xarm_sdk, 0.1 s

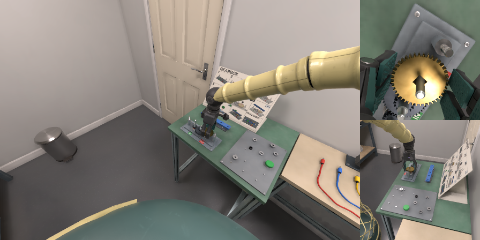R 621 253 64, 0 1 -100, -99 -12 -1, 68. Camera 115 52 640, 57 45 -69, 63 -78 0
arm.set_servo_cartesian([620.5, 253.3, 63.8, -179.7, 0.7, -83.2])
arm.set_gripper_position(515)

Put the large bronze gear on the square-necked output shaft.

arm.set_servo_cartesian([619.9, 252.6, 58.6, -179.6, 0.7, -83.2])
arm.set_gripper_position(441)
